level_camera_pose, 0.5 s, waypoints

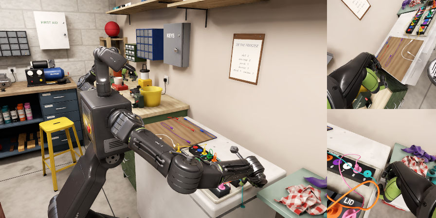R 367 630 762, -18 93 32, 87 0 49, 11, tips 17 28 107, 18 66 108, 7 44 74, -10 41 66, -22 39 60. L -228 319 1413, 0 100 -1, -100 0 -1, 12, tips 18 -28 106, 18 -66 108, 7 -44 74, -10 -40 66, -22 -39 59. Base. Camera 686, 0 34 94, 100 0 0
R592657440482593532587500549011t500500500i500500500m500500500r500500500l500500500 L443580603500600499400500499012t500500500i500500500m500500500r500500500l500500500 B500500500

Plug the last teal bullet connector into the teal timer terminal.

R591665446482593532587500550012i499500500l500500499 Li501500500r500500499l500500499
